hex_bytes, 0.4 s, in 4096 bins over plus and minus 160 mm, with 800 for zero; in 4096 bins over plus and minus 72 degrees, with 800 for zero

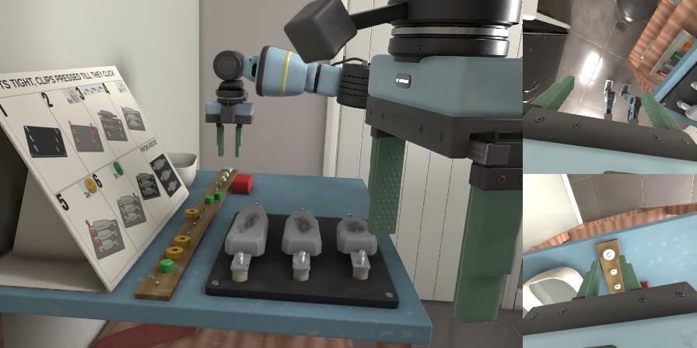R -72 243 1133, 0 100 0, 100 0 -9, 31. L 106 120 277, 0 100 0, -16 0 99, 110. Base. Camera 303, 1 25 97, 100 -3 0

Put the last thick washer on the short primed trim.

80A7F1811800800800B86800800800800800800000800800800
